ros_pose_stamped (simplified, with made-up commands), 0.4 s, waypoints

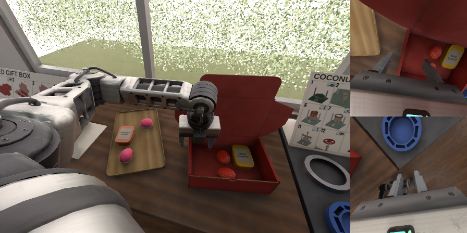R 372 -236 148, 17 0 -98, 0 -100 0, 31. L 401 227 111, 15 10 -98, 61 -79 1, 81. Base. Head 42 40. Camera 103 56 515, 57 51 -65, 66 -75 0
right_pose: {position: {x: 0.3720, y: -0.2361, z: 0.1475}, orientation: {x: -0.996, y: 0.001, z: -0.088, w: 0.002}}
right_gripper: {position: 0.0307}
left_pose: {position: {x: 0.4010, y: 0.2269, z: 0.1109}, orientation: {x: -0.943, y: -0.322, z: -0.086, w: 0.022}}
left_gripper: {position: 0.0806}
base: {forward: 0.0000, left: 0.0000, turn_left: 0.000}
head: {pan: 0.725, tilt: 0.704}

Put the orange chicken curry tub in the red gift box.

right_pose: {position: {x: 0.3718, y: -0.2361, z: 0.1475}, orientation: {x: -0.996, y: 0.001, z: -0.088, w: 0.002}}
left_pose: {position: {x: 0.3312, y: 0.3770, z: 0.0996}, orientation: {x: -0.940, y: -0.330, z: -0.085, w: 0.026}}
left_gripper: {position: 0.0846}
